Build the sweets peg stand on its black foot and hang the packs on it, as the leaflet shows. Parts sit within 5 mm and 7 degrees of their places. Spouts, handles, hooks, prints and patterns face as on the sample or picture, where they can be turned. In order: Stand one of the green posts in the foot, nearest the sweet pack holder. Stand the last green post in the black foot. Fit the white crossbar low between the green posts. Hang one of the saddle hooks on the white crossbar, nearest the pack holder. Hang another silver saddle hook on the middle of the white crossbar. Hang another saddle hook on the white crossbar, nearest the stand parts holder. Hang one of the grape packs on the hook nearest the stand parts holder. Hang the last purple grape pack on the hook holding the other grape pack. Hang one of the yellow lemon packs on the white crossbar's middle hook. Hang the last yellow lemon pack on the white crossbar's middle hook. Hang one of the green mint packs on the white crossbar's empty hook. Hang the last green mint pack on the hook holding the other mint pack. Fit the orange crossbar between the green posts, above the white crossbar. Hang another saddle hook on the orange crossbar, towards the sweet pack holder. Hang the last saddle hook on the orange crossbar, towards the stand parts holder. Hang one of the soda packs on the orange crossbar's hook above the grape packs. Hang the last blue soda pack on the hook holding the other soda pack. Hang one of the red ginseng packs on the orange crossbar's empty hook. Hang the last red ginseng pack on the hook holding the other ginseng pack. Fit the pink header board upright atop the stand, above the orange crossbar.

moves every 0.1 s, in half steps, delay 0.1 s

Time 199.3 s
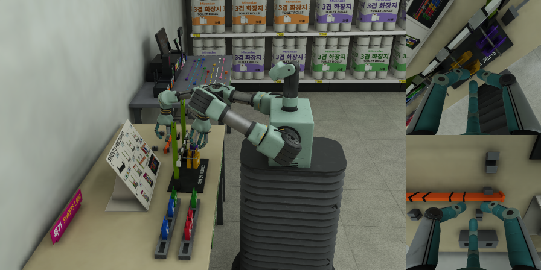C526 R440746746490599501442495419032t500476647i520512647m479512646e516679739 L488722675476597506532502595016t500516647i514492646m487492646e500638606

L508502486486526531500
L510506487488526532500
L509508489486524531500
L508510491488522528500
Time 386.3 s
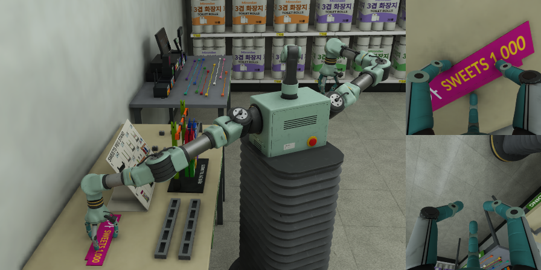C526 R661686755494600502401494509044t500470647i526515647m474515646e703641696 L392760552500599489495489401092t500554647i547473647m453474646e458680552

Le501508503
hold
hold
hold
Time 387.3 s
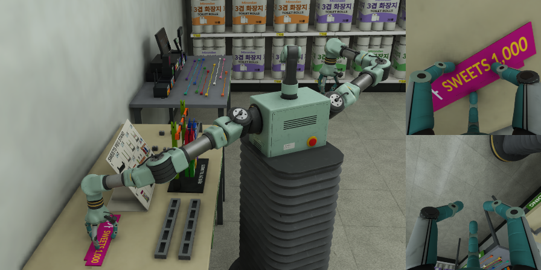C526 R661686755494600502401494509044t500470647i526515647m474515646e703641696 L392760552501599489495489401074t500544645i540478645m460478644e459681552

L501500498498500499500t500491497i487506498m511505500
Lt500490497i486507497m512506499
Lt500494498i486506496m514506498
hold
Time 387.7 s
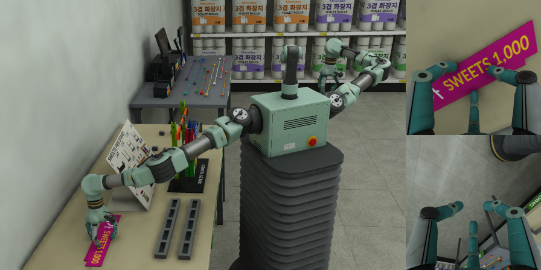C526 R661686755494600502401494509044t500470647i526515647m474515646e703641696 L392760552501599489495489401065t500535643i539481645m461481645e458681552

hold
hold
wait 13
L503496495
L503490495
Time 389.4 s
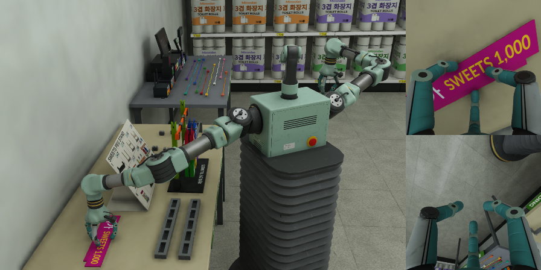C526 R661686755494600502401494509044t500470647i526515647m474515646e703641696 L392760552501599489495489401063t500533642i539483645m461483645e459681552

L502484497i486503497
L501478498
L502476501
L503476499
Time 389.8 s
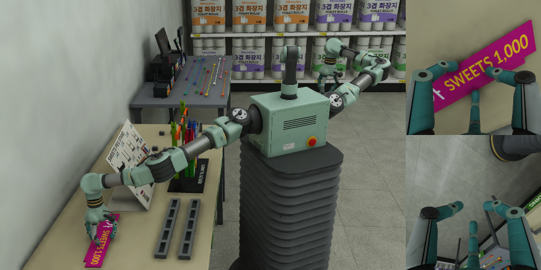C526 R660686754494600503401494509044t500470647i526515647m474515646e703641696 L392758551501599488495488401063t500533642i539483645m461483646e459680551

L503478499
L503480499
hold
hold
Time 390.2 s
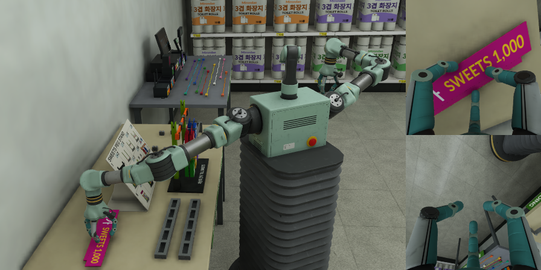C526 R660686754494600502401494509044t500470647i526515647m474515646e703641696 L393755552501599488495488401063t500533642i539483645m461483646e459678550

L501494498
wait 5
L503496499
hold
hold
L503496499
hold
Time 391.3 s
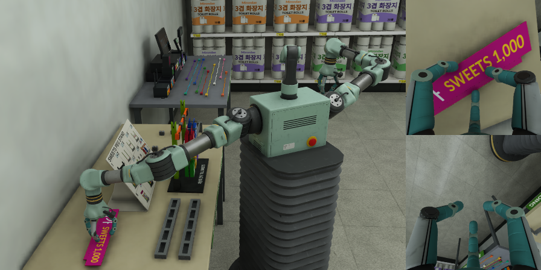C526 R660686754494600502401494509044t500470647i526515647m474515646e703641696 L393755552501599488495488401063t500533642i539483645m461483646e459678550

hold
L504488500497502501500
L507478500494504503500
L512468500490508506500
L517464498489510507500
L531466499492518507500
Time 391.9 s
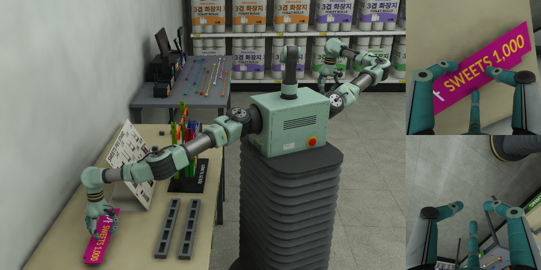C526 R660686754494600502401494509044t500470647i526515647m474515646e703641696 L393752552500599485493485401063t500533642i539483645m461483646e460676548

L544472500493526505500e546486448
L558482499495536504500
L567490500499542502500
L573494501500546500500
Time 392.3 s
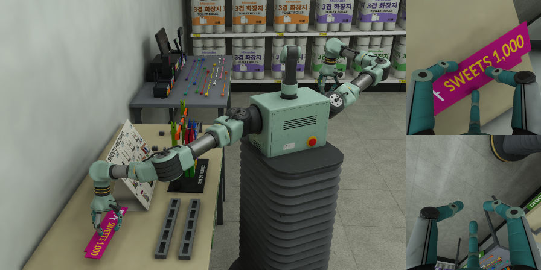C526 R660686754494600503401494509044t500470647i526515647m474515646e703641696 L400748552493598481478480405063t500533642i539483645m461483646e469673538

L575496502500548500500
L575496502500548500500
L575498502500546500500e564494454
L575498502501546498500
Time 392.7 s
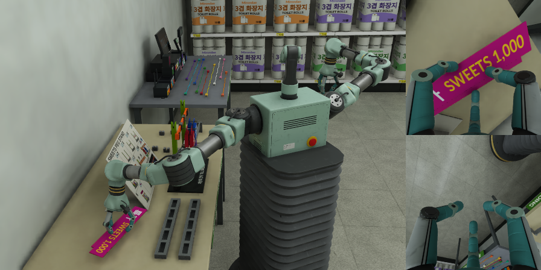C526 R660686754494600503401494509044t500470647i526515647m474515646e703641696 L411748552489598482456479413063t500533642i539483645m461483646e477671531

L575500502501546498500
L573500501501546498500
L573498501500546500500e558474467
L573498501500546500500e554462471
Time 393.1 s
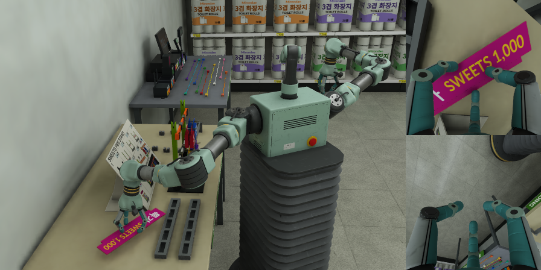C526 R660686754494600503401494509044t500470647i526515647m474515646e703641697 L425748553484598486432479430063t500533642i539483645m461483646e490669523

L573498501500548500500e550448473
L573498501501548498500e547442479
L573498501501548498500e545440482
L573498501503546499500e539434488
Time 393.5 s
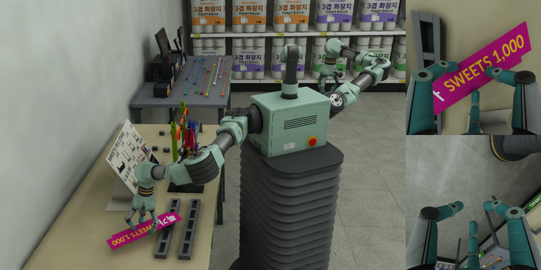C526 R661686755494600502401494509044t500470647i526515647m474515646e703641697 L435748554481598490417479448063t500533642i539483645m461483646e497662520

L573500501500546500500e535432492
L573498501500546500500e522418501
L573500501500546500500e510410510
L572498500501546498500e502406517
